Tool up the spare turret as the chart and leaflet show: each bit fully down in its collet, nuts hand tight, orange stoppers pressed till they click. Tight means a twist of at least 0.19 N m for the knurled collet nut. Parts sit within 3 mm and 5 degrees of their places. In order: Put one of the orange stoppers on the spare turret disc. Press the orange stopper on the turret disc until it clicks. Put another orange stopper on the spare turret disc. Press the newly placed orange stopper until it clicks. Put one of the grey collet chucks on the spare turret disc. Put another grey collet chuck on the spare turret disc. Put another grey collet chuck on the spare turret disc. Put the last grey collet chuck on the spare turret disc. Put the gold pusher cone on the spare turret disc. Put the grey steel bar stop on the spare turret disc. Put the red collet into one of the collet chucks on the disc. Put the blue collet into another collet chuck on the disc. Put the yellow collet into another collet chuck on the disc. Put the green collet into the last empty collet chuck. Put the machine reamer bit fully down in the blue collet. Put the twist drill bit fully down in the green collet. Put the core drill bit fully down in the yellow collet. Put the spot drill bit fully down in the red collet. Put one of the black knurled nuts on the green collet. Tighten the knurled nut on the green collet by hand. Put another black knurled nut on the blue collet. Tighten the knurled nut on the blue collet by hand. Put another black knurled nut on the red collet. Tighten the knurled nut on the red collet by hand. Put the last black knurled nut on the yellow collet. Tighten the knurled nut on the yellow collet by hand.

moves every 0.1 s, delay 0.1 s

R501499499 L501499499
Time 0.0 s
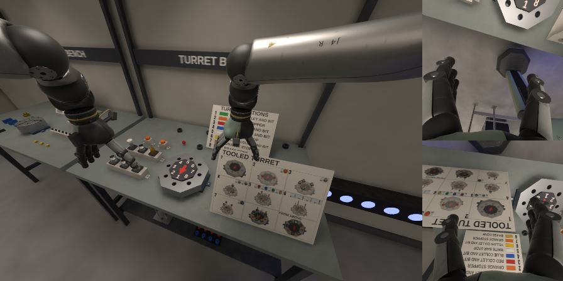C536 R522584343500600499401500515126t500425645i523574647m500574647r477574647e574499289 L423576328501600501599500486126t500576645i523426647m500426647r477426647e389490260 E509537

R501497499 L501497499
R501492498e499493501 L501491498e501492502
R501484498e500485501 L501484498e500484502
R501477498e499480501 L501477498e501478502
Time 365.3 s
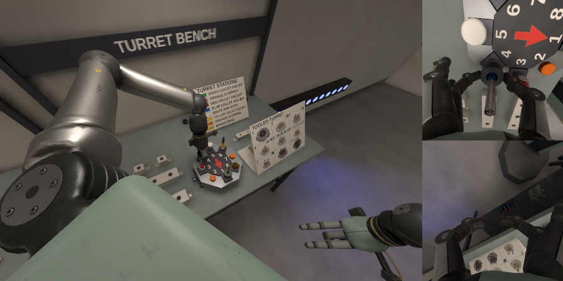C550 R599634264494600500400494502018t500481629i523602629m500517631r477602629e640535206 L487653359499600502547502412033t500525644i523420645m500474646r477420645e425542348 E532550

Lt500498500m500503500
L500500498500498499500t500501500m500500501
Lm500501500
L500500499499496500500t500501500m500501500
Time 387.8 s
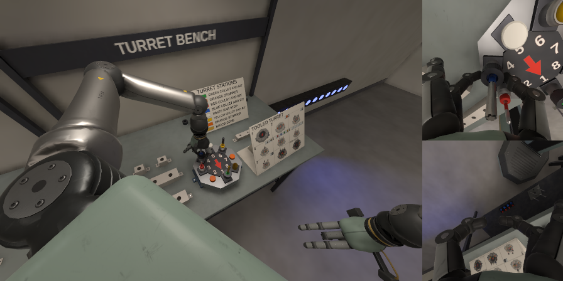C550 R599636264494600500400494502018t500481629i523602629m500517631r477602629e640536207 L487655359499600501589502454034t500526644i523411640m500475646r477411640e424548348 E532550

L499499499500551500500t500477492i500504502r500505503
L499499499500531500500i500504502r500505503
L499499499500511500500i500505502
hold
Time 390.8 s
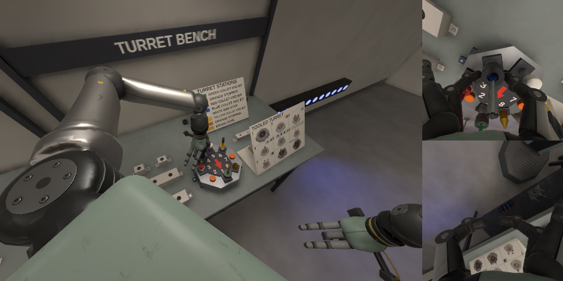C550 R599635264494600500400494502018t500481629i523602629m500517631r477602629e640535207 L487654359499600499555501584038t500529644i523398629m500473647r477399631e423552347 E532550

L499499499500544500500t500476492i500505504m500536484r500502502
L500499500500553500500t500466485i500506505m500546473r500505504
L500499500500553500500t500469487i500506505m500543476r500507505
L499499500500553500500t500471488i500506505m500542478r500507505
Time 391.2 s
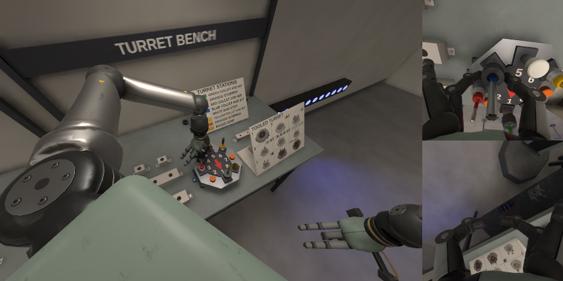C550 R599636264494600500400494502018t500481629i523602629m500517631r477602629e640536207 L487656359498600500591502541034t500527644i523402632m500475646r477402634e424551348 E532550

L499499500500554500500t500473489i500507505m500540480r500507505e502493501
L499499500500555500500t500475491i500507504m500538482r500507504
L499499500500555500500t500476491i500507504m500537483r500506504
L499499500499554500500i500507504m500536484r500505503e501492501
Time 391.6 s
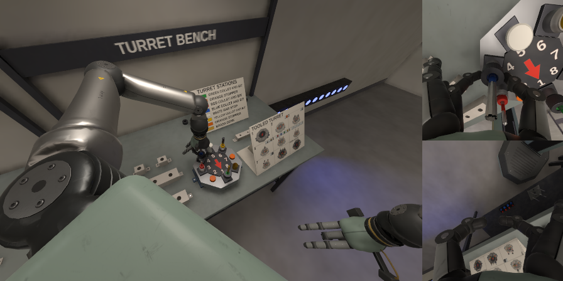C550 R599636264494600500400494502018t500481629i523602629m500517631r477602629e640536207 L487655359498600502588502453034t500527644i523411639m500475646r477413641e424548348 E532550

L499499500499550500500t500477492i500507504m500535484r500505503
L499499500500531500500i500507504r500503501
Li500507503m500534485
Lt500477492r500502501
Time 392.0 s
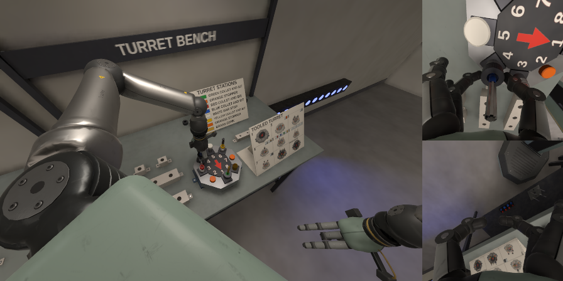C550 R599637264494600500400494502018t500481629i523602629m500517631r477602629e640536207 L486657360499600502548502412034t500527644i523419644m500475646r477418643e424547348 E532550

L500499499500500500500r500504502
Lt500483494m500526490r500503501
Lt500494499i500499500m500509498r500500499
L500499499500499499500t500501500m500500501r500497499
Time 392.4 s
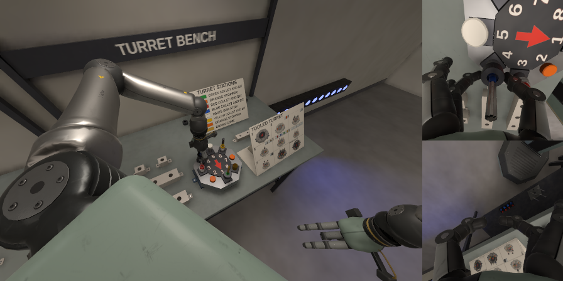C550 R599637264494600500400494502018t500481629i523602629m500517631r477602629e640536207 L486657359499600502548502412035t500527644i523423645m500475646r477421645e425547348 E532550

L500499499500496499500m500499500r500497499
L499500499500491500500
L499500499500474500500t500501499m500500499
L500499500500456500500t500503500m500498500
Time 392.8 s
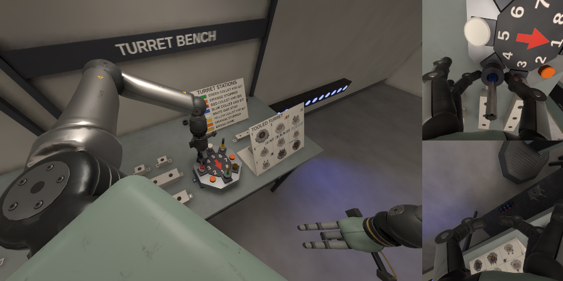C550 R599637264494600500400494502018t500481629i523602629m500517631r477602629e640536207 L487656359500600502554502416039t500529644i523422645m500473647r477418643e424547348 E532550

L500499500500448500500t500503500m500498500
L500500499500446500500m500498500e502504501
L500499498501445500500i500492496m500498500r500493496
L500499499501446500500i500486492r500487492
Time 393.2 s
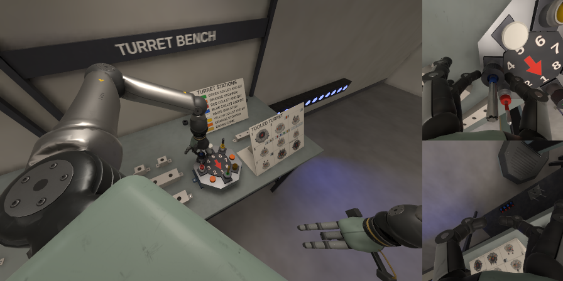C550 R599637264494600500400494502018t500481629i523602629m500518631r477602629e640536207 L487657360499600501596501472043t500532644i523422645m500471646r477418643e424550348 E532550

L499500499500447500500i500482489r500487491
L500499499500446500500i500486490m500499500r500488491
L500499499500446500500i500490492r500491493e500504500
L500499499500450500500i500494495
